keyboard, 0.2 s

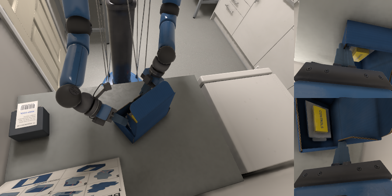R -16 612 257, 78 62 -9, 52 -72 -47, 0. L 66 688 443, -34 88 -32, 68 0 -73, 3. Base. Camera 756, 10 85 52, 99 -12 0

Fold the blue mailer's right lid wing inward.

R> d29 f1 w14 k6 e5 l3 L> x3
